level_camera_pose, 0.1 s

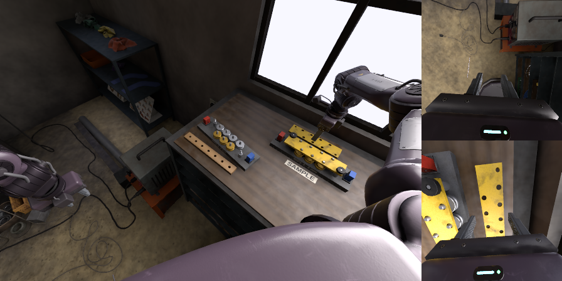R 495 594 505, -1 100 1, 69 0 73, 74. L -436 552 193, -12 98 14, 75 0 66, 42. Base. Camera 662, 0 79 62, 100 0 0
R624648376499600501569500573074 L391638298488598514575500566042 B500500500

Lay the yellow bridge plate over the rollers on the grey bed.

R626654376500600500568500573074
